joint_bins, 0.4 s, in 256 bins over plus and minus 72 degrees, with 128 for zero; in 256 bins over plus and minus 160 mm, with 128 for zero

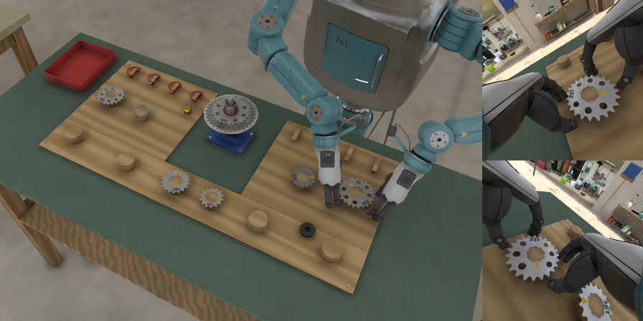R joints 97 -8 -98 65 66 -48 61, 556 186 25, -13 21 -97, 89 46 -2, 50, tips 15 15 124, 24 80 125, 6 80 125. L joints 116 70 -122 121 48 -48 87, 520 289 25, 4 -24 -97, -98 -21 2, 50, tips 15 -14 125, 24 -79 126, 6 -79 125. Torso joints 217. Base. Camera 1214 363 960, -50 -36 -79, -61 80 2

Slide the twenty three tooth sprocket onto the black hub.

124 126 134 127 123 123 127 133 128 128 128 128 128 128 128 128 128 128 126 129 129 127 126 131 133 128 128 128 128 128 128 128 128 128 127 128 128 128
